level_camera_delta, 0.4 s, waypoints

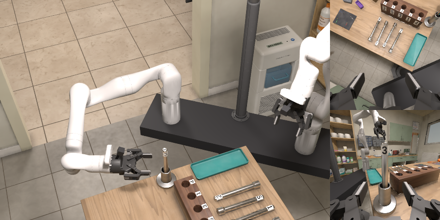R -127 1433 1098, 100 -1 -4, -4 1 -100, 75. L 399 1245 1107, -21 94 -26, -74 2 68, 85. Camera 1549, -3 72 70, 100 4 0

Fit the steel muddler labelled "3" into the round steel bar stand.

R448491502500500500500 L500500500
